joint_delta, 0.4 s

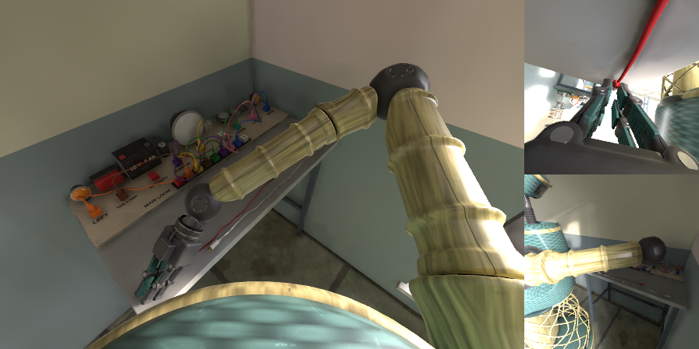R joints 100 9 69 127 -41 -26 114, 261 255 31, -65 49 -58, -60 -80 0, 11. Torso joints 568. Base. Camera 129 2 566, 68 2 -73, 3 -100 0

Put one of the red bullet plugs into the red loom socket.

R556478530484516440494496
